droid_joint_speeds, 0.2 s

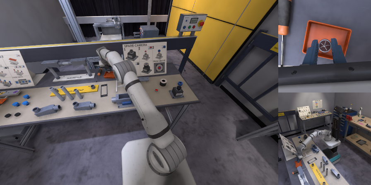R joints -23 56 47 -8 56 -159, 806 296 76, 37 4 -93, 9 -100 0, 25. Torso joints 348. Base. Head -10 48. Camera 1 137 597, 66 -12 -74, -17 -98 0

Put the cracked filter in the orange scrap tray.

[0.01, 0.06, 0.11, -0.01, -0.16, 0.02, 1.00, 0.000, 0.000, 0.000, 0.00, 0.00, 0.00]
